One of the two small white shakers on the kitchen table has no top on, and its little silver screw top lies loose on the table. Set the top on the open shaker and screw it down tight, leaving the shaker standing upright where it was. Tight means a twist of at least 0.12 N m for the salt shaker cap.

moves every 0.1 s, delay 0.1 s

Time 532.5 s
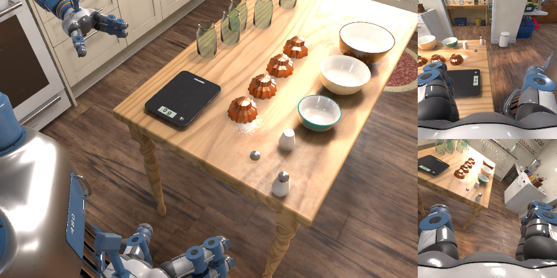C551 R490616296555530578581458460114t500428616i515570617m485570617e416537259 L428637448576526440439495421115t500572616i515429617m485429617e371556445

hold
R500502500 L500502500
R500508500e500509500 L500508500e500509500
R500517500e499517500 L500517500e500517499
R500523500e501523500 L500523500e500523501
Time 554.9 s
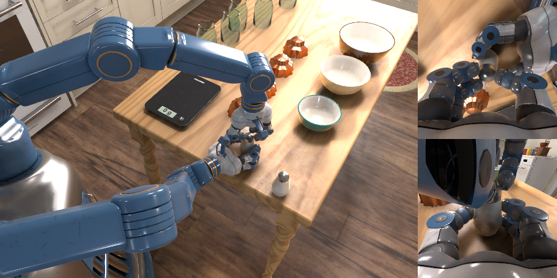C551 R527694400578510562562500422038t500469616i515528617m485532618e474631315 L528682401501600500403501476018t500521607i515480609m484482609e455603390

L500502501500551501500
L500502501500551500500m504501499
L500502501500552500500
L500502501500552500500e500502503
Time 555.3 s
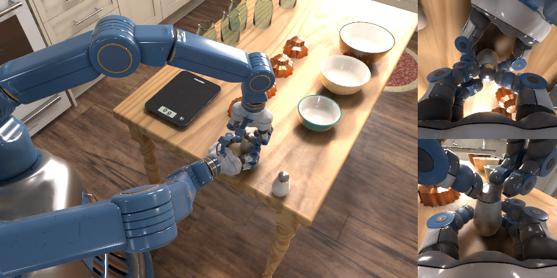C551 R527694400578510562562500422038t500469616i515528617m484532618e474631315 L528682401500600500413500550018t500521607i515480609m485482609e455604394

L500502501500551500500
L500502500500551500500
L501502500500551500500
L501502500500551500500
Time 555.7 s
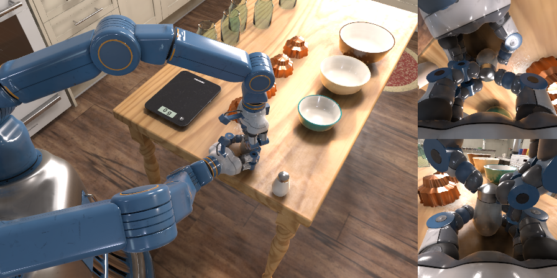C551 R527694400578510562562500422038t500469616i515528617m484532618e474631315 L529682401500600500472500596018t500521607i515480609m485481609e455605396

Rt500505499i499496499m501494499 L500502500500548500500
L500501500500531500500
hold
L500501500
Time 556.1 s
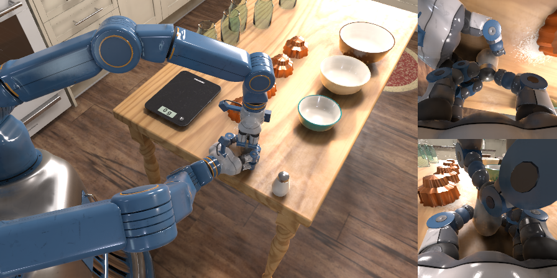C551 R527694400578510562562500422038t500469617i515528617m485531618e474631315 L529682401500600500526500597018t500521607i515480609m485481609e454606398

hold
Li498503499m502501500
L500499500t500499500i499501500m501500500
L500498500t500501500i500499500m500499500
L500498500500499500500t500502500i500499500m500499500
L499498500t500503500i500498500m500498500
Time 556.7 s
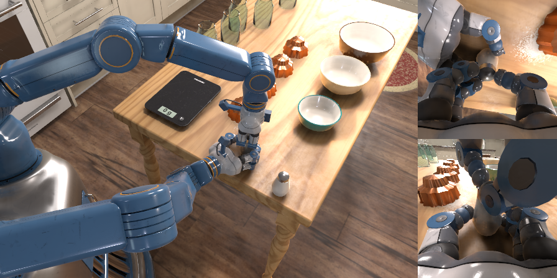C551 R527694400578510562562500422038t500469617i515528618m485531618e474631315 L529682401500600500526500597018t500521607i515480609m485481610e454606398

Lt500503500i500497500m500497500
L498500500500499500500t500506500i500494500m500492500
L499502500
L499503500500499500500
